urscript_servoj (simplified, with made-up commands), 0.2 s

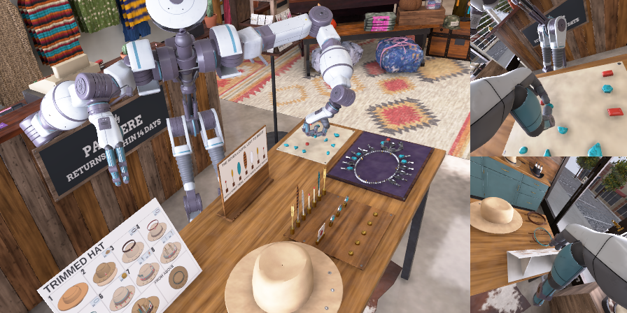R joints 96 59 -46 110 -115 94 -140, 720 -325 388, 0 0 -100, 100 0 0, 119, tips 21 -14 152, 30 130 154, 6 130 155. L joints 91 105 -98 117 120 -72 -114, 297 521 29, 0 0 -100, 38 93 0, 0, tips 24 -43 133, 27 -71 136, 9 -55 86. Torso joints 479. Base. Camera 1797 -196 1067, -81 17 -56, 27 96 -10
right: servoj([1.6745, 1.0246, -0.8005, 1.9248, -2.0107, 1.6355, -2.4393])
right: rq_move(0)
right: set_thumb([0.021, -0.014, 0.152])
right: set_index([0.030, 0.130, 0.154])
right: set_middle([0.006, 0.130, 0.155])
left: servoj([1.5850, 1.8261, -1.7110, 2.0454, 2.0942, -1.2488, -1.9918])
left: rq_move(255)
left: set_thumb([0.024, -0.043, 0.133])
left: set_index([0.027, -0.071, 0.136])
left: set_middle([0.009, -0.055, 0.086])
set_torso([0.479])
set_base([0.000, 0.000, 0.0000])

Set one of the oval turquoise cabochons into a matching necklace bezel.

right: servoj([1.6767, 1.0206, -0.8019, 1.9219, -2.0127, 1.6373, -2.4397])
left: servoj([1.5993, 1.7973, -1.6742, 1.9385, 2.1514, -1.2825, -1.9664])
left: set_thumb([0.024, -0.045, 0.132])
left: set_index([0.027, -0.069, 0.135])
left: set_middle([0.009, -0.055, 0.085])
set_base([0.000, 0.000, -0.0001])
